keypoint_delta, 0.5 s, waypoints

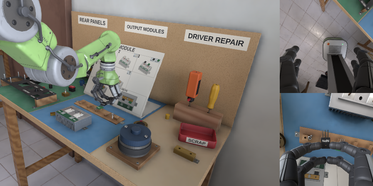R -111 368 762, 0 100 1, -92 -1 38, 14, tips 18 -16 131, 18 14 131, -18 7 128, -18 -7 128. L -606 203 621, 0 100 0, 100 0 4, 126, tips 18 74 147, 18 -74 147, -18 -74 147, -18 74 147. Base. Camera 1227, 3 38 93, 100 -9 0

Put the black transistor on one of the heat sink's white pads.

R399495465488499504513500493t500503498i500497498m500503501r500497501 L499500500501500499501500499 B500500500
